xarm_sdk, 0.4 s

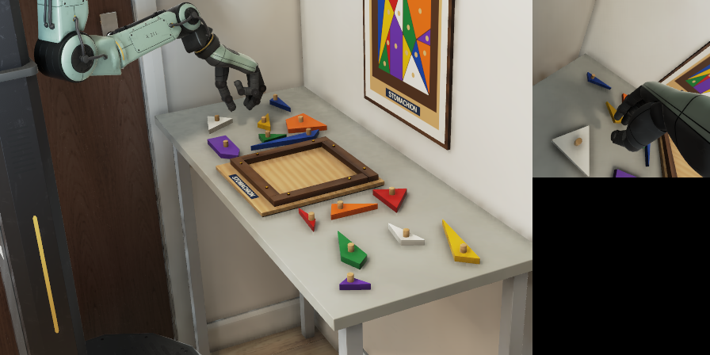R 456 111 69, 1 0 -100, 98 -19 1, 22, tips 19 36 149, 30 76 150, 9 77 150, -13 48 80. Base. Camera -394 -1739 834, 40 81 -43, 88 -47 -6
arm.set_servo_cartesian([456.2, 110.8, 69.5, 179.2, -0.1, 78.9])
arm.set_gripper_position(161)
arm.move_thumb(19.4, 35.7, 148.8)
arm.move_index(30.5, 76.5, 150.1)
arm.move_middle(8.6, 76.8, 149.6)
arm.move_ring(-13.3, 48.3, 79.8)
base.move(0.0, 0.0, 0.0)

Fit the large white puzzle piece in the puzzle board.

arm.set_servo_cartesian([415.1, 152.1, 57.2, 180.1, -0.2, 72.1])
arm.set_gripper_position(165)
arm.move_thumb(19.2, 35.1, 148.7)
arm.move_index(30.5, 76.7, 150.2)
arm.move_middle(8.7, 77.0, 149.7)
arm.move_ring(-13.3, 48.3, 79.6)
